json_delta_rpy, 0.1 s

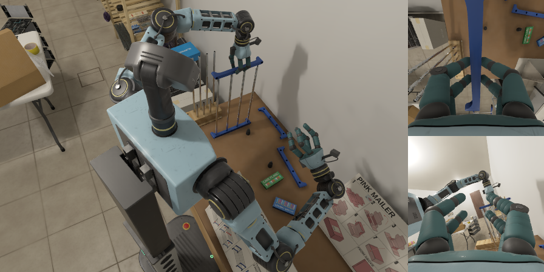R 459 -187 492, 16 88 45, 94 0 -33, 34, tips 19 -25 131, 19 25 131, -19 25 131, -19 -25 132. L 583 214 444, 1 0 -100, -27 -96 0, 11, tips 19 13 130, 19 -14 131, -19 -14 131, -19 14 130. Base. Camera -171 -421 1273, 39 45 -81, 75 -66 -1

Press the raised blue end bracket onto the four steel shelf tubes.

{"right": {"grip": 0.31}, "left": {"position": {"x": 0.1, "y": 0.0, "z": -3.7}, "grip": 0.00}}
